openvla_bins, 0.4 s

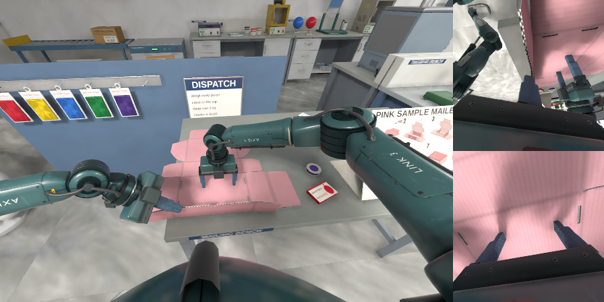R -28 117 620, 0 74 67, 100 -6 7, 100. L -137 155 459, 63 49 60, 16 -84 52, 0. Base. Head -6 42. Camera 1317, 0 -74 -67

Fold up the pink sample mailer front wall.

131 136 95 118 130 130 232 86 109 122 86 113 65 0 128 128 128 128 128
